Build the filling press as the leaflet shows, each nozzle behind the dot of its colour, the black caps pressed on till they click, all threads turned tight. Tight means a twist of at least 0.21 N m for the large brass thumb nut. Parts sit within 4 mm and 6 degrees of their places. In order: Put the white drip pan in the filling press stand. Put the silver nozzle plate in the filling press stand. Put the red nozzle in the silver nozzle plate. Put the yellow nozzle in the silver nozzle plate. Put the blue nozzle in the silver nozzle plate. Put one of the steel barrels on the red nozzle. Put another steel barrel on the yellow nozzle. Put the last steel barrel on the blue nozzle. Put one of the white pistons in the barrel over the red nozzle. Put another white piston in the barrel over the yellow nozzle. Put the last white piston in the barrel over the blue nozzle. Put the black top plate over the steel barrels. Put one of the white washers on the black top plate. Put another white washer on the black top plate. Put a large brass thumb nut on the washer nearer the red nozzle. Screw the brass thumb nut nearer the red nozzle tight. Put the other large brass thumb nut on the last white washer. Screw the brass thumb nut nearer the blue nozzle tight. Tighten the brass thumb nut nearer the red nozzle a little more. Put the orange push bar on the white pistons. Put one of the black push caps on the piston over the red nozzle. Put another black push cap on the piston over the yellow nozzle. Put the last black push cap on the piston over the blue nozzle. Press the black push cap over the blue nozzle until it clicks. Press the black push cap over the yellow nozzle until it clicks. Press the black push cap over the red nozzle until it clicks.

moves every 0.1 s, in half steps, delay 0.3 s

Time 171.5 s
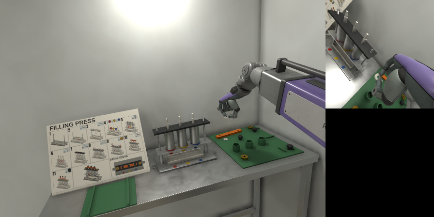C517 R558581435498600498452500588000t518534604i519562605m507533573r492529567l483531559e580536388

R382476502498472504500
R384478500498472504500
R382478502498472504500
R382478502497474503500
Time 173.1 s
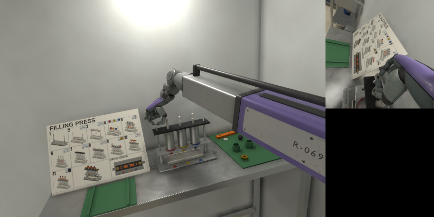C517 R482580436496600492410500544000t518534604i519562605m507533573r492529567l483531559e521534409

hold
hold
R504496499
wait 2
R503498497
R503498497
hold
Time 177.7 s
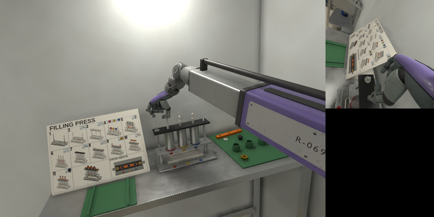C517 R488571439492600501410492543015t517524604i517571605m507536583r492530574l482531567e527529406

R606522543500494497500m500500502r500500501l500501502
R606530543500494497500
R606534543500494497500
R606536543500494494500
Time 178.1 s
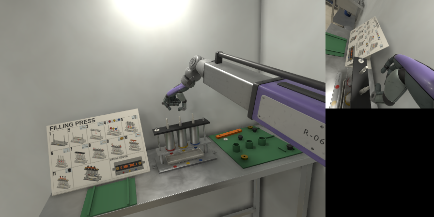C517 R507570447493600500408494540015t517524604i517571605m506536585r491531578l482532569e543526414

R603536543499494496500
R603538543500494497500
R602542541500494497500
R599548538502496496500
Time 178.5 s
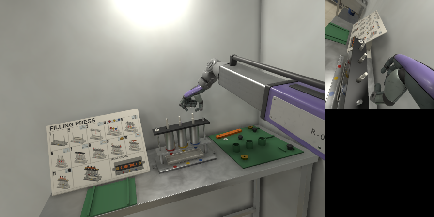C517 R530578457496600500407496535015t517524604i517571605m507536586r491531578l482532570e563533426

R595552536502496496500
R590558536500496497500
R588566537500494497500
R579576532
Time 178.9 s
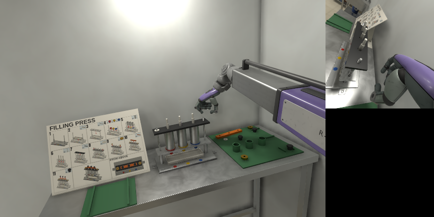C517 R547586464497600500406497533015t517524604i517571605m507536586r491531578l482532570e575538432

R570586526502496496500
R558594521
R543596516500498497500
R526586509
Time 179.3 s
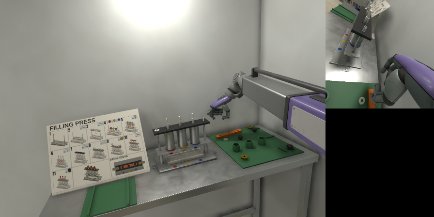C517 R563599471498600500404498530015t517524604i517571605m507536586r491531578l482532570e589549440

R513564502
R504538499
hold
R500502497
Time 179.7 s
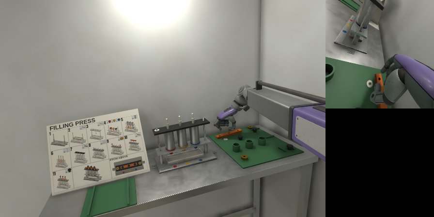C517 R571617474499600499404500528015t517524604i517571605m507536586r491531578l482532570e597565444

hold
hold
hold
hold
R499498498
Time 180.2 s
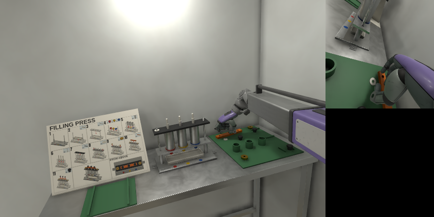C517 R571621474500600500404500528015t517524604i517571605m507536586r491531578l482532570e597569444

hold
R499498498
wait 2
R500514500
R500530500
R499540498
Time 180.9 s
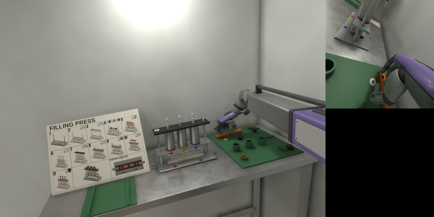C517 R571621474500600500404500528015t517524604i517571605m507536586r491531578l482532570e597569444

R500538497
R500528497
R502518499
R502506499
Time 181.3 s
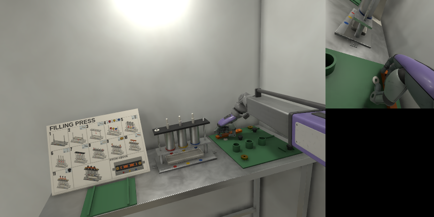C517 R570627474500600500404500528015t517524604i517571605m507536586r491531578l482532570e597573445

hold
hold
Rt501504500i500498501
Rt501505500i500496501
R502502499502498499500
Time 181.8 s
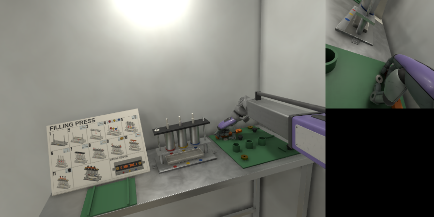C517 R570630474499600500404500528014t517524604i517571604m507536586r491531578l482532570e597577445

Ri500496501
Rt500502500i500496501
Ri500496500
Rt500502500i500496500
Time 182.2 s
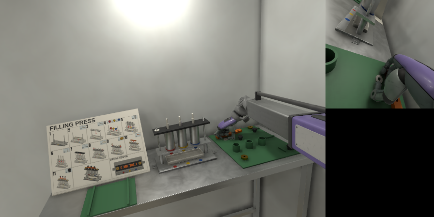C517 R570630474500600500404499528008t517529604i518568604m507536586r491531578l482532570e596577445

Rt500502500i500496500
Rt500503500i500496500
Rt500503500i500496500
Rt500499500i500500501
